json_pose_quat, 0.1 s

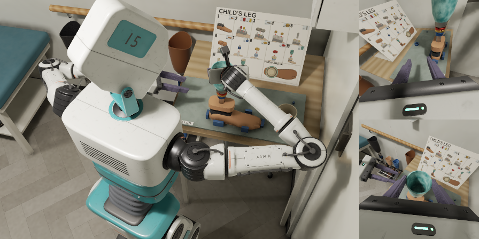R 470 -117 308, 63 45 -63, 58 -81 0, 85. L 463 55 150, 56 -66 -50, -77 -64 0, 54. Base. Camera -400 -527 1285, 49 35 -80, 51 -86 -7
{"right": {"position": [0.470, -0.117, 0.308], "rotation": [0.131, -0.859, -0.275, -0.411], "gripper": 0.085}, "left": {"position": [0.463, 0.055, 0.150], "rotation": [0.213, 0.785, -0.365, 0.453], "gripper": 0.054}, "base": [0.000, 0.000, 0.000]}

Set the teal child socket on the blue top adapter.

{"right": {"rotation": [0.129, -0.860, -0.276, -0.410], "gripper": 0.098}}
